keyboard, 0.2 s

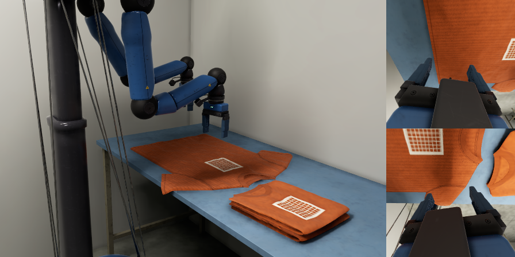R 95 427 1536, 0 100 0, 73 0 -69, 89. L -29 424 2011, 0 100 0, 39 0 -92, 89. Base. Camera 1435, 0 26 97, 100 -1 0

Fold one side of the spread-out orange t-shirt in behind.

R> d7 f6 s9 q7 x4 L> a24 f6 e7 x4
